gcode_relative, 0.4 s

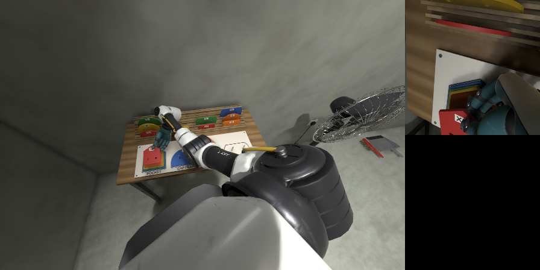R 516 -55 64, -43 86 -26, 40 -7 -91, 0, tips 17 39 124, 22 53 125, 6 50 125, -12 48 121, -28 49 109. Base. Head -37 55. Camera 52 -47 727, 46 -35 -82, -60 -80 0

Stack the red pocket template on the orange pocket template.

G91 G1 X-0.9 Y0.9 Z-9.9 A-2.7 B-4.8 C0.2 S0.0
